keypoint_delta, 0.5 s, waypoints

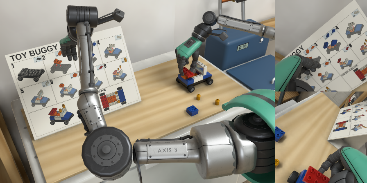R 179 668 994, 0 100 0, -87 0 -49, 15, tips 15 26 124, 16 67 125, 7 44 63, -10 41 57, -21 41 52. L -173 475 757, 0 100 0, 47 0 -88, 96, tips 15 12 123, 21 -106 124, 4 -106 125, -13 -107 122, -28 -104 102. Base. Camera 759, -2 61 79, 100 3 0

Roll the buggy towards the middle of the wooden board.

R498500498486501494511501509t501511497i501489497m500500500r500503498l500501499 L500500500 B500500500
